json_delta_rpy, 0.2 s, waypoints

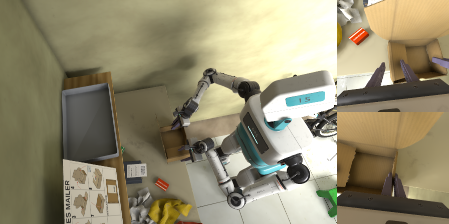R 453 -302 826, 40 -5 -92, -8 -100 1, 8. L 469 -97 853, 39 -20 -90, -7 -98 19, 56. Base. Camera 715 287 2235, -17 -44 -88, -95 32 2

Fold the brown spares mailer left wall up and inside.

{"right": {"position": {"x": -0.5, "y": 2.9, "z": 0.6}, "rotation": {"roll": 0.8, "pitch": 0.3, "yaw": 0.9}, "grip": 0.03}, "left": {"position": {"x": 5.9, "y": 6.3, "z": -24.7}, "rotation": {"roll": 8.5, "pitch": 0.2, "yaw": 0.0}}}
